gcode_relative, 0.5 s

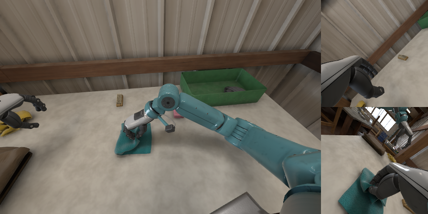R 458 -41 63, 3 11 -99, 28 95 11, 1, tips 15 42 122, 21 58 125, 4 58 124. L 564 240 193, 35 -12 -93, -87 32 -37, 39, tips 15 -20 124, 21 -74 125, 4 -74 125. Base. Head -22 45. Camera 171 -30 498, 66 -27 -71, -37 -93 0

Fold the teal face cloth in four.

T1 G91 G1 X-5.4 Y-14.1 Z-12.5 A0.9 B-0.6 C0.0 S0.0
T2 G91 G1 X0.0 Y0.0 Z0.0 A0.0 B0.0 C0.0 S39.3
